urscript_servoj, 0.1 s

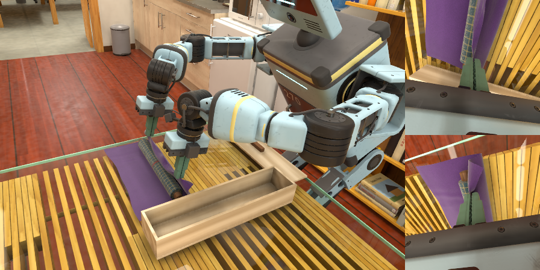R joints 125 20 -88 77 -100 84 -39, 644 -92 73, 21 2 -98, -97 -11 -21, 2. L joints 130 28 -97 87 84 -81 -24, 620 144 73, 20 3 -98, -97 -10 -21, 2. Torso joints 274. Base. Camera 835 773 617, -34 -78 -53, -93 37 5
servoj([2.1759, 0.3462, -1.5353, 1.3425, -1.7531, 1.4715, -0.6817]) # right
rq_move(251) # right
servoj([2.2769, 0.4974, -1.6846, 1.5265, 1.4630, -1.4219, -0.4236]) # left
rq_move(251) # left
set_torso([0.274])
set_base([0.000, 0.000, 0.0000])

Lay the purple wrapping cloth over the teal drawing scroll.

servoj([2.1582, 0.3213, -1.5500, 1.2856, -1.8362, 1.3840, -0.6978]) # right
rq_move(255) # right
servoj([2.2533, 0.4812, -1.6957, 1.4780, 1.3662, -1.3553, -0.4337]) # left
rq_move(255) # left
set_base([0.000, 0.000, -0.0001])
